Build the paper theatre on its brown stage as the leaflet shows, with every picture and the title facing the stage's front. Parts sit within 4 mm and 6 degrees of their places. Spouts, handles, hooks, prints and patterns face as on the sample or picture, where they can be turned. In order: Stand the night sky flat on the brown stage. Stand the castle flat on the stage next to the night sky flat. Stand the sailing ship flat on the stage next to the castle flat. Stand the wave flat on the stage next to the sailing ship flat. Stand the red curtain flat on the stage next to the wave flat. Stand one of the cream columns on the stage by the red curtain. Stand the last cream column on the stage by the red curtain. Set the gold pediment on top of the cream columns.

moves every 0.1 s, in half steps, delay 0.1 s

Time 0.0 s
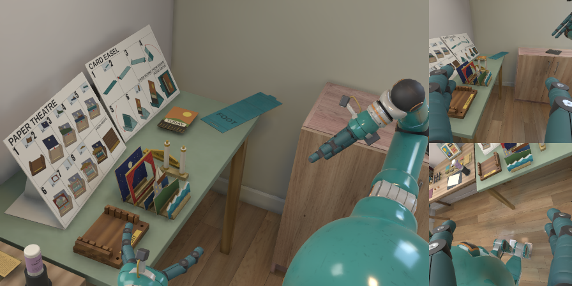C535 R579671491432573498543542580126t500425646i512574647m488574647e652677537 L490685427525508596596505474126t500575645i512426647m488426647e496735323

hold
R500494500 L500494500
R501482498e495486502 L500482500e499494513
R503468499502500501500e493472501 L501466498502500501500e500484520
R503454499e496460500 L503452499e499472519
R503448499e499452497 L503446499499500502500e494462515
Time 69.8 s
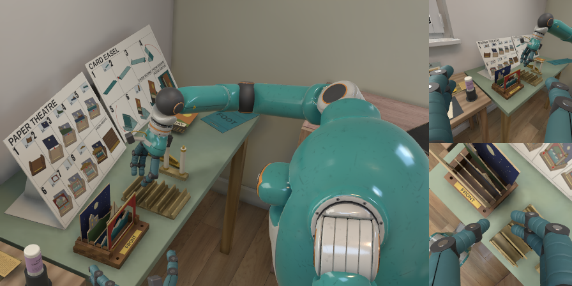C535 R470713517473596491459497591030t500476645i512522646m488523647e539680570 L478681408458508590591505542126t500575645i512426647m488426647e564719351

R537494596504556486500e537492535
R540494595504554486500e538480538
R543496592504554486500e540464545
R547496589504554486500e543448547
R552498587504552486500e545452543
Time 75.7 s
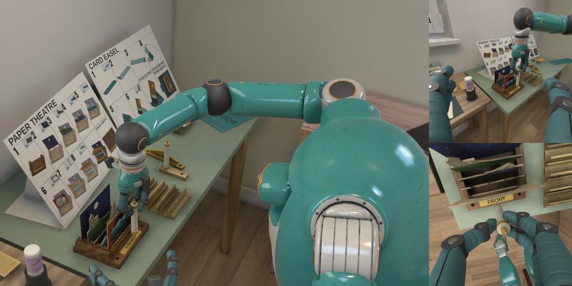C535 R467716483500599512550489586006t500488645i512511646m488511646e514663535 L478681408458508590591505542126t500575645i512426647m488426647e564719351

R479516448
R487516469
R493516486
hold
R498504499
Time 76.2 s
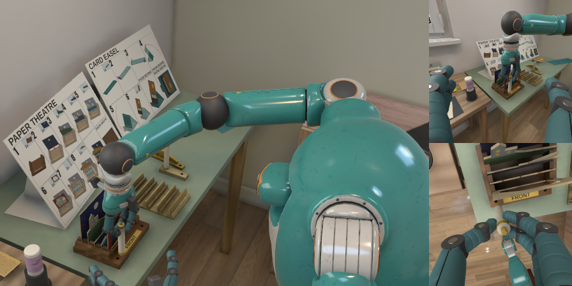C535 R462720470500599512550489586006t500488645i512511646m488511646e512663520 L478681408458508590591505542126t500575645i512426647m488426647e564719351

hold
hold
R500500500502500501500
R497500501
R495502502
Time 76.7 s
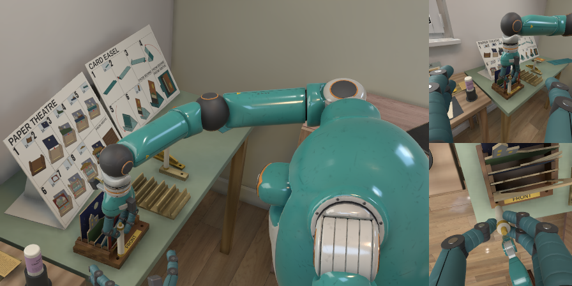C535 R462720470500599513550489586006t500488645i512511646m488511646e512664519 L478681408458508590591505542126t500575645i512426647m488426647e564719351

R491504505500498500500
R491506505
R492506503
R495506502
R497508501
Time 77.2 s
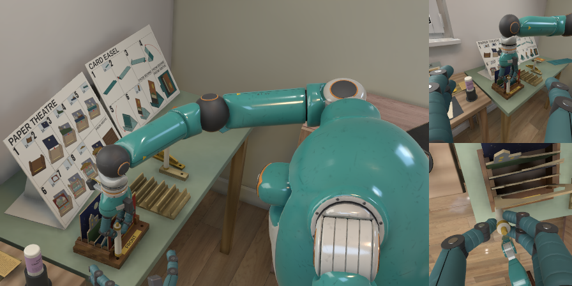C535 R460722471500599513549489586006t500488645i512511646m488511646e512664518 L478681408458508590591505542126t500575645i512426647m488426647e564719351

R498512499
R500512500
R500512500
R500510500
R502514501
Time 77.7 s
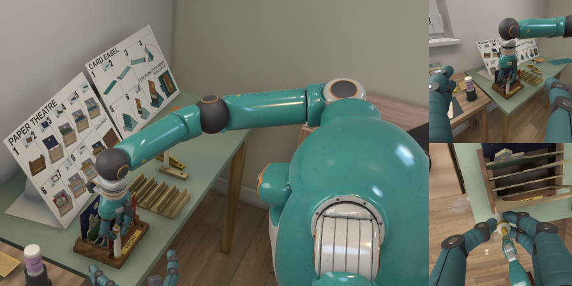C535 R459724471499599513549489586006t500488645i512511646m488511646e512665518 L479681408458508590591505542126t500575645i512426647m488426647e564719351

R501516503
R500500500
hold
hold
R499498502
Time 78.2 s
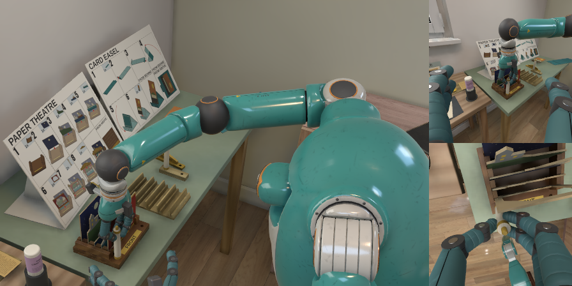C535 R459724471500599513549489586006t500488645i512511647m488511646e512665517 L478681408458508590591505542126t500575645i512426647m488426647e564720351

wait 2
Rt500515493i500487494m500488495
R500502500t500520490i500483492m500484493
R502506501t500521489i500482491m500483492
R502510501i500482492
R500512500
R500516500
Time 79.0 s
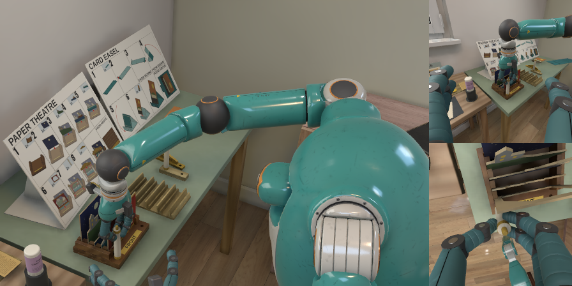C535 R459725471499599513549489586004t500489645i512511646m488510646e512665518 L479681408458508590591505542126t500575645i512426647m488426647e564719351

R502520501
R501522503
R499500502500500500500
hold
hold
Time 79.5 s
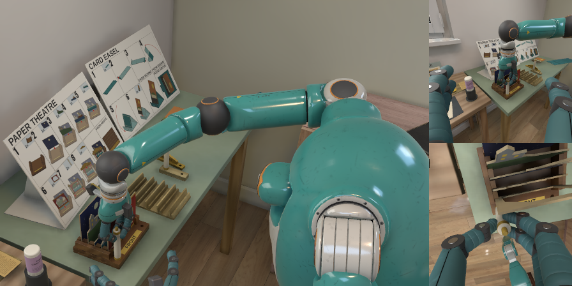C535 R459725471499599513549489586004t500489645i512511646m488510646e512665518 L478682408458508590591505542126t500575645i512426647m488426647e564720351

hold
hold
hold
R502500501
R502502501
R502504501 L500502500
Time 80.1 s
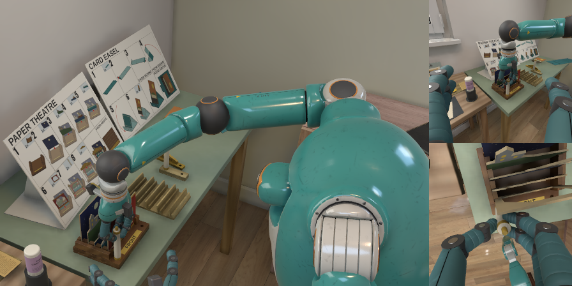C535 R459725471499599513549490586004t500489645i512511646m488510646e512665518 L478681408458508590591505542126t500575645i512426647m488426647e564719351

R502508501
R502512501
R500516500
R500520500
R502522501
R501522503
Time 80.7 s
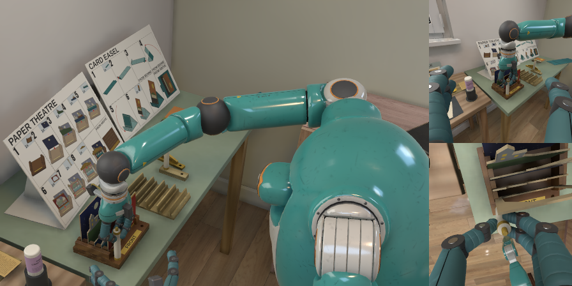C535 R459726471499599513549490586004t500489645i512511646m488510646e512666517 L479681408458508590591505542126t500575645i512426647m488426647e564719352

R497502501 L497500501
R499500502
hold
hold
hold
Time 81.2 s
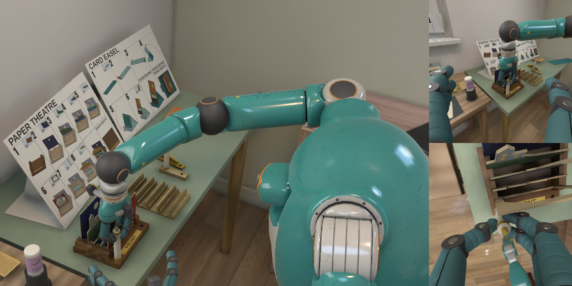C535 R459726471499599513549489586004t500489645i512511646m488510646e512666518 L478681408458508590591505542126t500575645i512426647m488426647e564720351

hold
Rt500519491i500485494m500485494
R502502501t500509496i500493497m500493497 L500502500
Rt500499500i500501500m500501500
Rt500498500i500502500m500502500
R500504500t500497500i500503500m500503500
Rt500497500i500504500m500504500
Rt500492500i500508500m500509500
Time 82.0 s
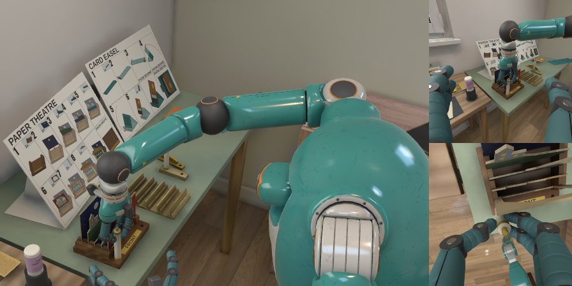C535 R459726471499599513549489586009t500486645i512513646m488512646e512666518 L478681408458508590591505542126t500575645i512426647m488426647e564720352

Ri500508500m500509500
Ri500505500m500505500
hold
hold
R500492500
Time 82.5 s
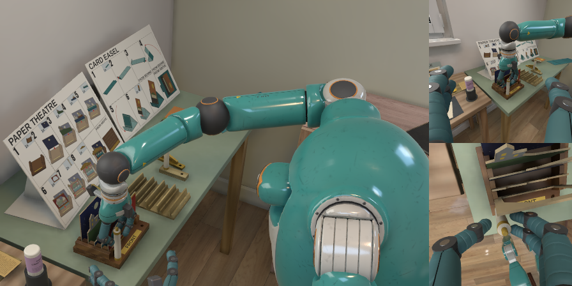C535 R459726471499599513549489586026t500478645i512521647m488521646e512666518 L478681408458508590591505542126t500575645i512426647m488426647e564720352

R500480500
R501466503
R503458508t500498500i500502500m500502500
R509452525
R516452544499500497500
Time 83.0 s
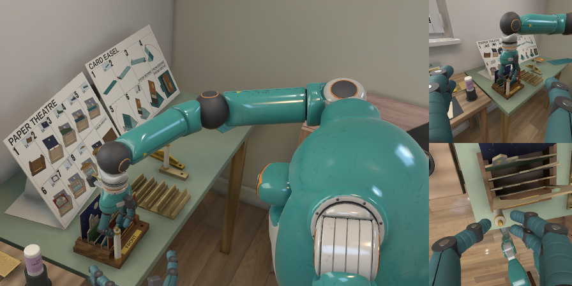C535 R460719472499599513549489586027t500477645i512522647m488522646e512663520 L478681408458508590591505542126t500575645i512426647m488426647e564720352

R523460564
R530470582
R531480596 L500500500
R529486606
R525494610
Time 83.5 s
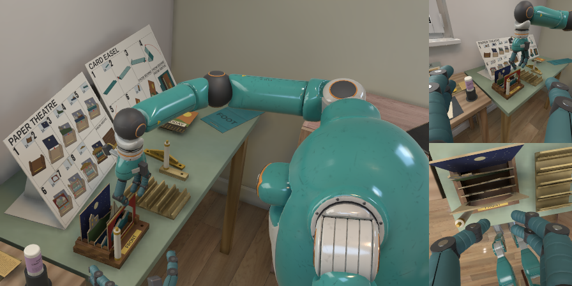C535 R467710493499599512549490586029t500476645i512523647m488523646e515659541 L478681408458508590591505542126t500575645i512426647m488426647e564720352

R518498612
R513498612e545504578
R513500614
R511502613
R511500611
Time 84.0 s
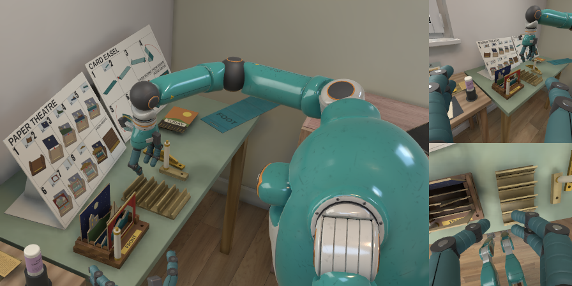C535 R471709523500599512549490587029t500476645i512523647m488523646e527659564 L478681408458508590591505542126t500575645i512426647m488426647e564720352

R515502613
R520504611
R527506609
R532506605501502498500
R531510591
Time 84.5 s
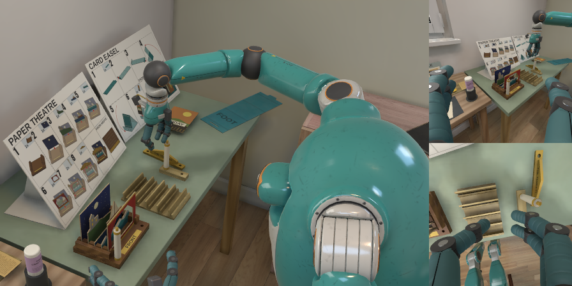C535 R476710553500599511549490586029t500476645i512523647m488523646e542657580 L478681408458508590591505542126t500575645i512426647m488426647e564720352

R526514576
R522518555
R515518537
R508512517
hold
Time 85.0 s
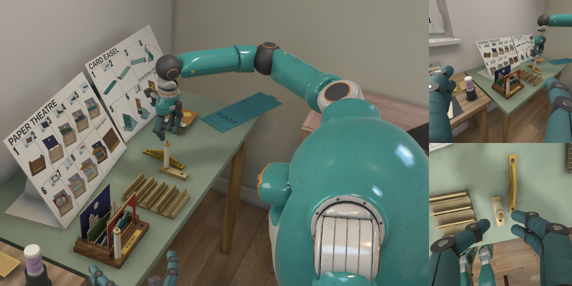C535 R482714569501599511550490586029t500476645i512523647m488523646e553656587 L478681408458508590591505542126t500575645i512426647m488426647e564720352

hold
R498512499
R499524497499498502500t500503500i500496500m500496500
R499534497t500502500i500498500m500499500
R500536500t500506499i500495499m500496499
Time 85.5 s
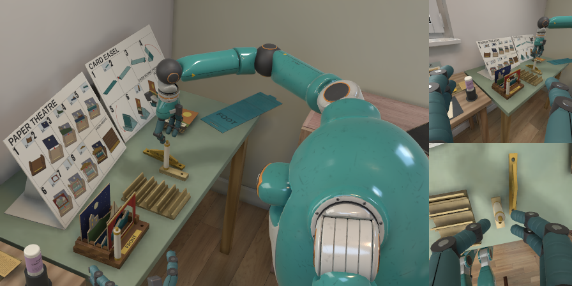C535 R482718569500599511549490586027t500478645i512522647m488521646e553658587 L478681408458508590591505542126t500575645i512426647m488426647e564720352

R500540500t500501500i500499500m500499500
R500534500t500505499i500495499m500496499
R501526498t500500501i500499501m500499501
R500516500t500503500i500498500m500498500
R500508500t500498501i500501501m500500501
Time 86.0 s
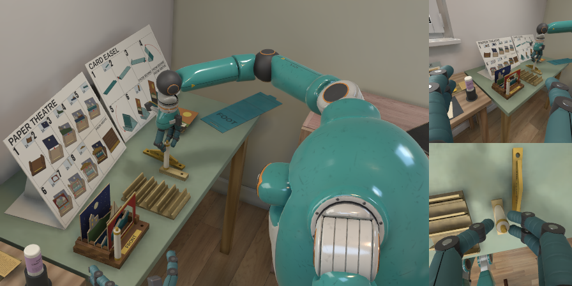C535 R482726569500599511549490586019t500482645i512518647m488518646e553662587 L478681408458508590591505542126t500575645i512426647m488426647e564720351

Ri500501500
hold
Rt500504500i500495500m500496500
Rt500505500m500495500
Rt500505500i500495500m500495500
Rt500505500i500494500m500495500
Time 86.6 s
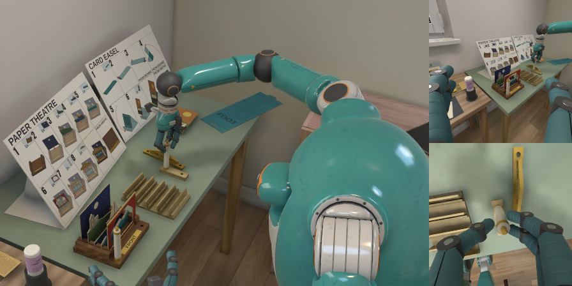C535 R482727569500599511549491586013t500484645i512515647m488515647e553662587 L478681408458508590591505542126t500575645i512426647m488426647e564720351

Rt500505500i500494500m500495500
Rt500500499i500499500m500494500
Rt500503498i500497498m500497498
Rt500509496i500493497m500495497
Rt500511496i500493497m500495497
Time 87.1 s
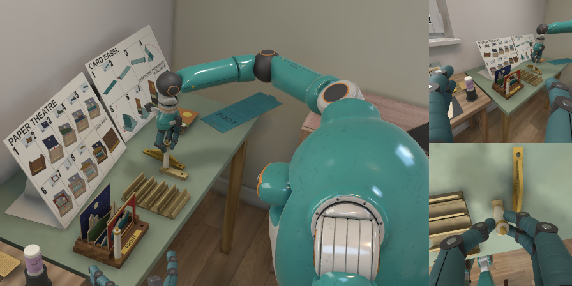C535 R482727569500599511549491586009t500485646i512512647m488511647e553662587 L478681408458508590591505542126t500575645i512426647m488426647e564720352

hold
Rm500494498
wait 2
R500494500
R499486497
R495476491
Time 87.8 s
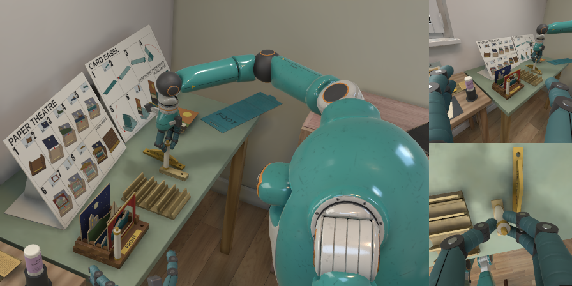C535 R482726569500599511549490586007t500488645i512511647m488511646e553662587 L478681408458508590591505542126t500575645i512426647m488426647e564720352

R492470479t500509496i500492497m500493497
R486466461t500510496
R482468445
R482474425m500493497
R484480409
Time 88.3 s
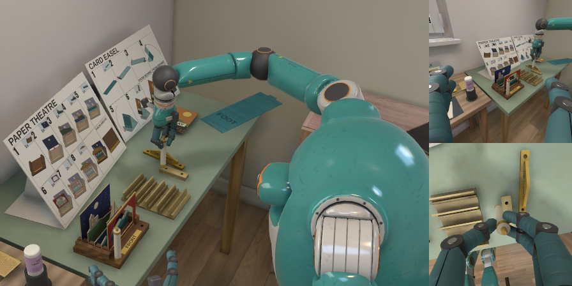C535 R479719561500599511549490586007t500488645i512511647m488511646e549660584 L478681408458508590591505542126t500575645i512426647m488426647e564720352

R491488398
R499494395
R506496394498500499500
R508498395
R504502393
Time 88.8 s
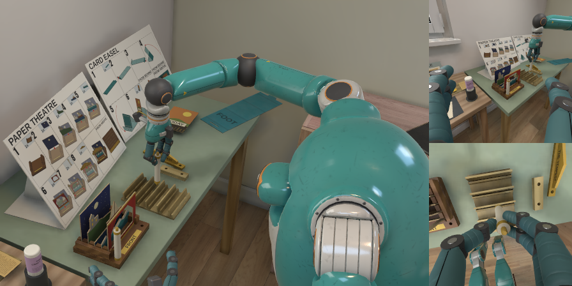C535 R478715535500599512549490586006t500488645i512511647m488511646e537661575 L478681408458508590591505542126t500575645i512426647m488426647e564720351

R496504396
R489506404
R484510415
R481514433
R482516451
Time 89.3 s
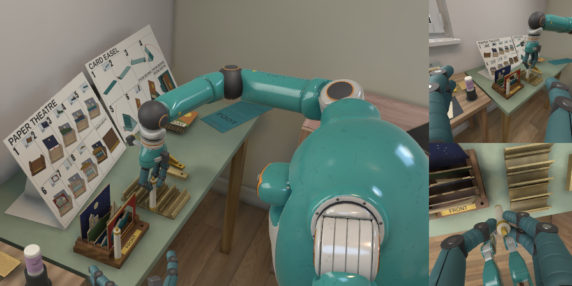C535 R477717508500599512549490587006t500488645i512511647m488511646e525664560 L478681408458508590591505542126t500575645i512426647m488426647e564720351

R488518471
R495516487
hold
hold
R499500502
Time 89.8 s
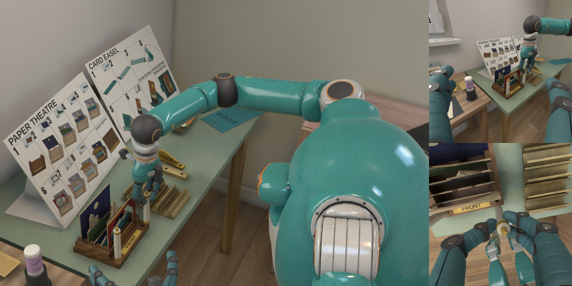C535 R474720501500599512549490587006t500488645i512511647m488511646e521666553 L478681408458508590591505542126t500575645i512426647m488426647e564720351

hold
hold
R497502501
R495504502
R492504503
R490504504502498501500
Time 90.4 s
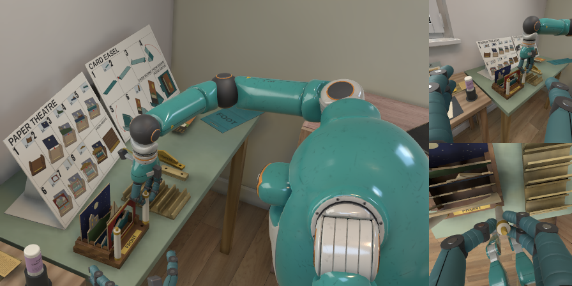C535 R473721502500599511549490586006t500488645i512511647m488511646e521667553 L478681408458508590591505542126t500575645i512426647m488426647e564720352

R490504502
R492504503
R495506502
R497508501
R497510501
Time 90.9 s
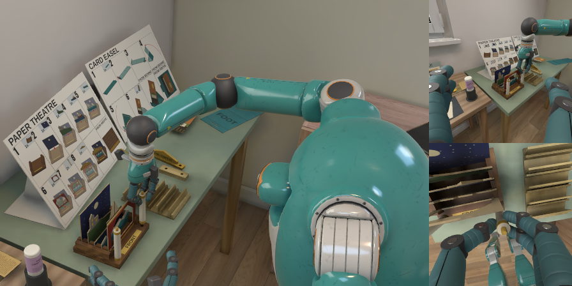C535 R471722502500599512549490587006t500488645i512511647m488511646e521667552 L478681408458508590591505542126t500575645i512426647m488426647e564720352

R498510499
R500510500
R500510500
R502512501i500491496
R502516501t500512495i500490496m500492497
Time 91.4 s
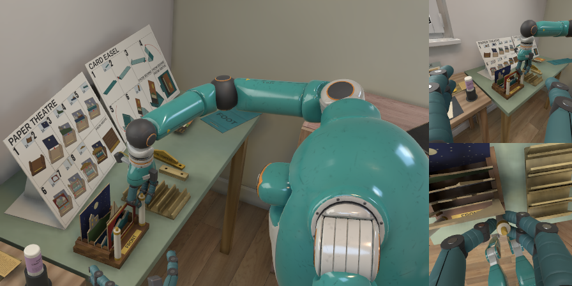C535 R471724502500599512549490587006t500488645i512511647m488511646e521668552 L478681408458508590591505542126t500575645i512426647m488426647e564720352

R501516503
R500500500
hold
hold
R499498502
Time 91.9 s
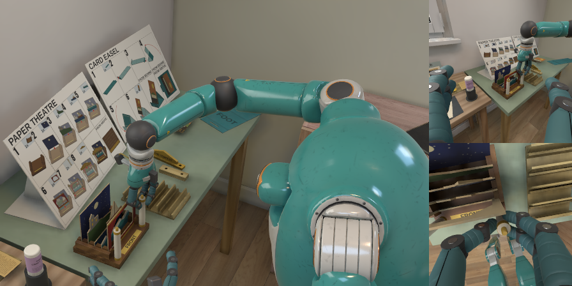C535 R471725502500599512549490587006t500488645i512511646m488511646e521668552 L478682408458508590591505542126t500575645i512426647m488426647e564720352

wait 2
Ri500489496m500491497
R500500500t500519491i500484493m500486494
R500504500t500520489i500483492m500484493
R500510500t500521489i500483492
R502514501
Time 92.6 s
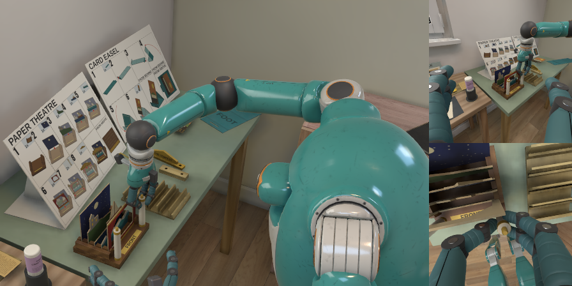C535 R471725502499599512549490587005t500489645i512511646m488511646e521668552 L478681408458508590591505542126t500575645i512426647m488426647e564720351

R502516501500500500500
R502518501
R502516501
hold
R497500501500500500500
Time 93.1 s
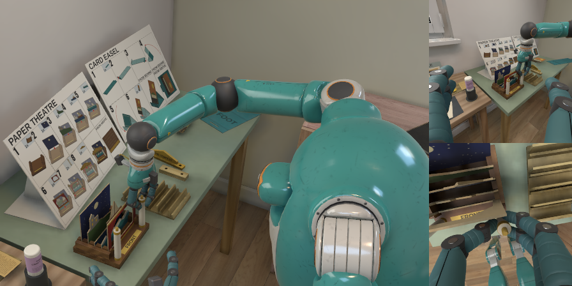C535 R471726502499599512549490587004t500489644i512511646m488511646e521669552 L479682408458508590591505542126t500575645i512426647m488426647e564720352

R499500502
hold
R502502501
L500500500
hold
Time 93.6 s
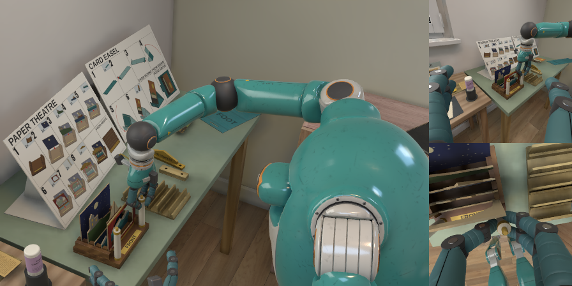C535 R470726502499599512549490587004t500489644i512511646m488511646e521669552 L478681408458508590591505542126t500575645i512426647m488426647e564720351

Rt500518491
R502502501t500509496i500492497m500493497
Rt500499500i500500501m500500501
Rt500499500i500502500m500502500
R500504500501500498500t500498500i500503500m500503500
Rt500497499i500504499m500504499
R500502500t500492500i500509500m500508500
Rt500492501i500509500m500509501
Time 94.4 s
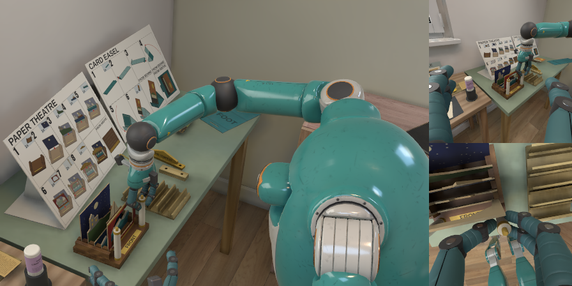C535 R471726502499599512549490587011t500486645i512514646m488514646e521669552 L478682408458508590591505542126t500575645i512426647m488426647e564720352

Ri500506500m500506501
Ri500502500
hold
R500494500
R500482500
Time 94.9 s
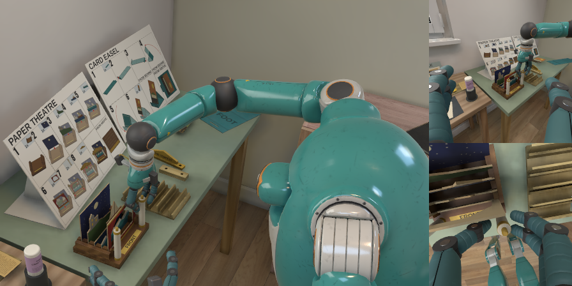C535 R471726502499599512549490587026t500478646i512522646m488521647e521669552 L478681408458508590591505542126t500575645i512426647m488426647e564720352

R501468503
R503460508t500501500m500499500
R508458521501500503500t500502500i500499500m500498500
R516460539t500507498i500495499m500494499
R522472561502500505500t500503499i500498499m500498499
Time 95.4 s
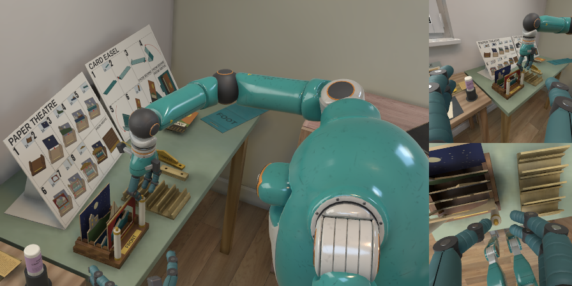C535 R472717506498599513549490587024t500479645i512521646m488520647e522664554 L478682408458508590591505542126t500575645i512426647m488426647e564720352

R524486582503502508500t500507498i500495499m500495499
R520504597505502509500t500497501i500500501m500502501
R512516605505500509500m500502501
R503526606507500509500
R494530606507502509500
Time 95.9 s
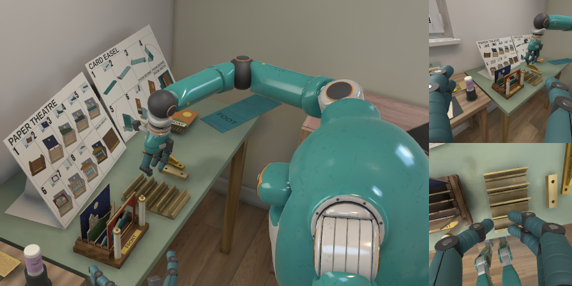C535 R476716530491598516550491586020t500481645i512519647m488518647e534661572 L478682408458508590591505542126t500575645i512426647m488426647e564720352

R488534606505502509500
R486534605505500509500
R492534607507500509500
R498532608506500511500
R506532604506500511500
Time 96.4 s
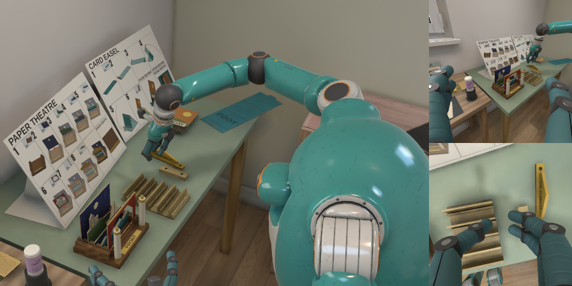C535 R473725558483596521552491585022t500480645i512519647m488519647e547662583 L478682408458508590591505542126t500575645i512426647m488426647e564720352

R514530601507502509500
R523528590505502509500
R526526576503500508500
R522524555504500506500
R516522535
